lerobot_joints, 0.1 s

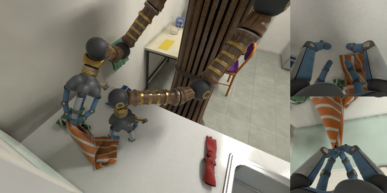R joints 33 40 -52 107 18 -86 -13, 852 -161 1216, 70 10 -70, 47 67 57, 0, tips 0 -7 178, 14 -1 180, 0 13 180, -13 -2 181. L joints -15 34 -20 75 11 -107 -72, 696 -69 973, 0 1 -100, 29 96 1, 73, tips 0 46 179, 46 0 179, 0 -46 179, -46 0 179. Torso joints 547. Camera 936 250 1701, -53 -40 -75, -61 79 0
{"right_j1.pos": 33.3, "right_j2.pos": 39.9, "right_j3.pos": -52.5, "right_j4.pos": 107.0, "right_j5.pos": 18.4, "right_j6.pos": -85.6, "right_j7.pos": -13.4, "right_grip.pos": 0, "right_thumb_x.pos": 0.0, "right_thumb_y.pos": -6.6, "right_thumb_z.pos": 177.8, "right_index_x.pos": 14.2, "right_index_y.pos": -1.0, "right_index_z.pos": 179.7, "right_middle_x.pos": 0.4, "right_middle_y.pos": 13.3, "right_middle_z.pos": 179.5, "right_ring_x.pos": -13.3, "right_ring_y.pos": -1.9, "right_ring_z.pos": 180.6, "left_j1.pos": -14.7, "left_j2.pos": 34.2, "left_j3.pos": -19.8, "left_j4.pos": 74.8, "left_j5.pos": 11.1, "left_j6.pos": -106.9, "left_j7.pos": -72.5, "left_grip.pos": 37, "left_thumb_x.pos": 0.0, "left_thumb_y.pos": 46.2, "left_thumb_z.pos": 178.9, "left_index_x.pos": 46.3, "left_index_y.pos": 0.4, "left_index_z.pos": 179.0, "left_middle_x.pos": -0.5, "left_middle_y.pos": -46.2, "left_middle_z.pos": 179.0, "left_ring_x.pos": -45.6, "left_ring_y.pos": 0.4, "left_ring_z.pos": 179.2, "t1.pos": 546.9}

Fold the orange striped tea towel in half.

{"right_j1.pos": 33.2, "right_j2.pos": 39.9, "right_j3.pos": -52.5, "right_j4.pos": 107.0, "right_j5.pos": 18.4, "right_j6.pos": -85.6, "right_j7.pos": -13.3, "right_grip.pos": 0, "right_thumb_x.pos": 0.0, "right_thumb_y.pos": 6.8, "right_thumb_z.pos": 169.5, "right_index_x.pos": -10.8, "right_index_y.pos": -0.4, "right_index_z.pos": 164.3, "right_middle_x.pos": 0.3, "right_middle_y.pos": -10.8, "right_middle_z.pos": 163.6, "right_ring_x.pos": 13.3, "right_ring_y.pos": 0.4, "right_ring_z.pos": 163.8, "left_j1.pos": -14.6, "left_j2.pos": 34.2, "left_j3.pos": -19.8, "left_j4.pos": 74.8, "left_j5.pos": 11.1, "left_j6.pos": -106.9, "left_j7.pos": -72.6, "left_grip.pos": 37, "left_thumb_x.pos": 0.0, "left_thumb_y.pos": 46.7, "left_thumb_z.pos": 178.9, "left_index_x.pos": 47.0, "left_index_y.pos": 0.5, "left_index_z.pos": 178.8, "left_middle_x.pos": -0.5, "left_middle_y.pos": -46.9, "left_middle_z.pos": 179.1, "left_ring_x.pos": -46.1, "left_ring_y.pos": 0.4, "left_ring_z.pos": 179.2, "t1.pos": 546.9}
